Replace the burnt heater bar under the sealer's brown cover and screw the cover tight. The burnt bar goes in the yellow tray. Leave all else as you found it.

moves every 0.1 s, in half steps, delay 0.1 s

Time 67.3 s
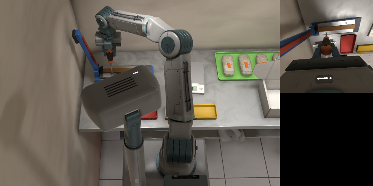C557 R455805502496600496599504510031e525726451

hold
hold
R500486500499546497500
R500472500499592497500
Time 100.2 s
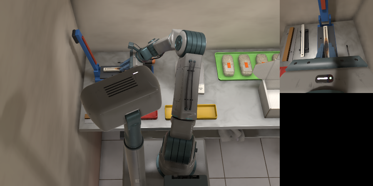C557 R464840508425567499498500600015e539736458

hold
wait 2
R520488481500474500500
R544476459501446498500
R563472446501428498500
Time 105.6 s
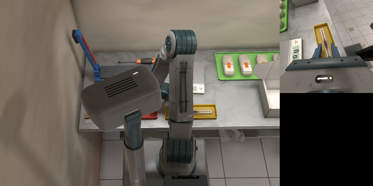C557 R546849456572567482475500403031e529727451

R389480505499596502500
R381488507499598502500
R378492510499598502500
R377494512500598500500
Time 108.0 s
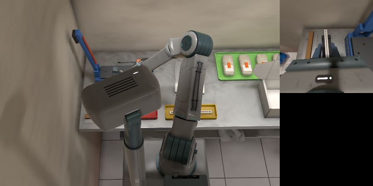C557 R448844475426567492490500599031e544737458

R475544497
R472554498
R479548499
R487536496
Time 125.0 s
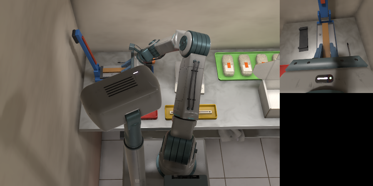C557 R466843508426568498498501600024e543739459

R500500500500502500500
hold
hold
hold
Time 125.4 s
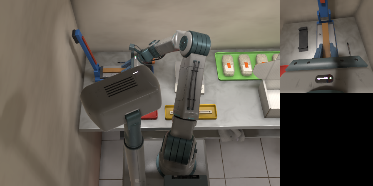C557 R466844508426568499499501600024e543739459

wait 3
R498500499
R498502499
hold
R500502500
hold
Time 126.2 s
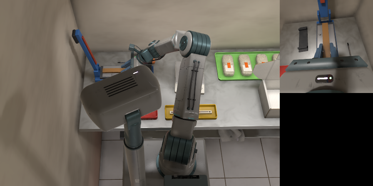C557 R466844508426568499499501600024e543739459

R502502501500500500516
hold
hold
hold
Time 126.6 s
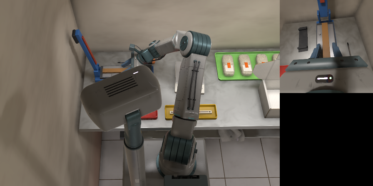C557 R466844508426567499499501600040e543739460

R500498500
R505478503
R512456508500500500506
R528446520
R544452532501500498500
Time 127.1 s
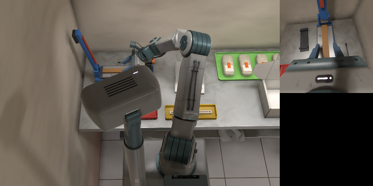C557 R467840509426568499499501600046e543736458

R564468546
R576482554499498497500
R583500558499498497500
R584512560501500498500
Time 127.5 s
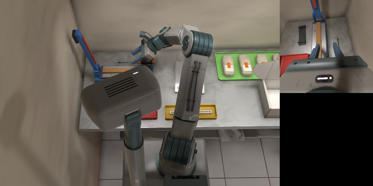C557 R481833519427569498498501600046e545734456

R581526559501502498500
R578536555502500496500
R564544546
R549544537501500498500
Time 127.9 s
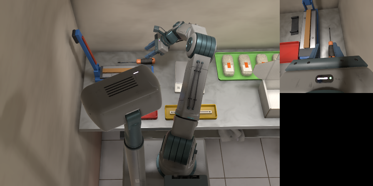C557 R496837530428570499499500600046e549743461

R533536524
R518524513
R508514506
R505506503
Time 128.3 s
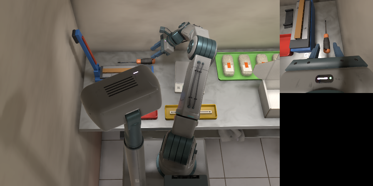C557 R504845536429570499499500600046e552752465

hold
R500500500
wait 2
R500500500
hold
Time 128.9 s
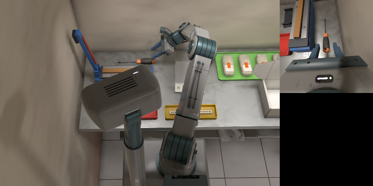C557 R504846536429570499499500600046e552753465

R498504499
R490524497499502497500
R482546496
R478558496500502500500
R481558498
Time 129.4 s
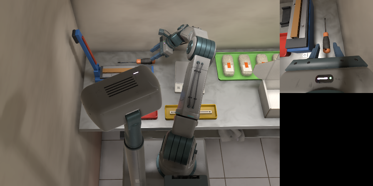C557 R502850535430571499500500600046e551755466

R489550499500502500500
R494538499
R497524501
R500514500
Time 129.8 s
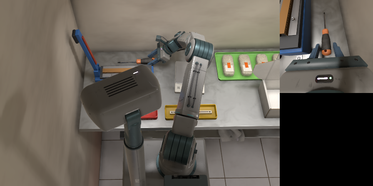C557 R499860535429571500500500600046e550761469

hold
hold
R500500500500500500460
R500500500500500500460
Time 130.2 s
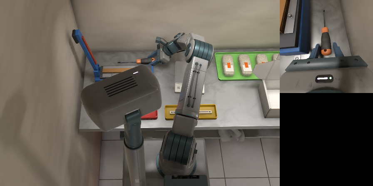C557 R499862535429571500501500600046e550762469

R500500500500500500467
hold
R500496500
R500480500
R500464500
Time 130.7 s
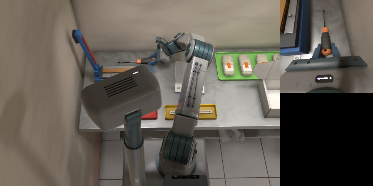C557 R499862535430571500501500600032e550762469

R501460498
R501470498
R500484500
hold
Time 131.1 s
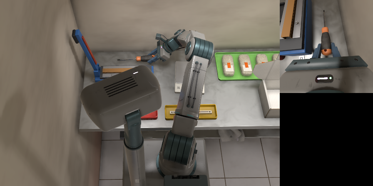C557 R499856535430571500501500600032e550757467

hold
R500498500
hold
hold
R496460500e503476488
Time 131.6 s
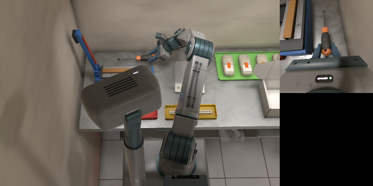C557 R499855535430571500501500600032e550757467

R490422497501500498500
R485398495500500487500
R481402493499500471500
R480414495499498446500
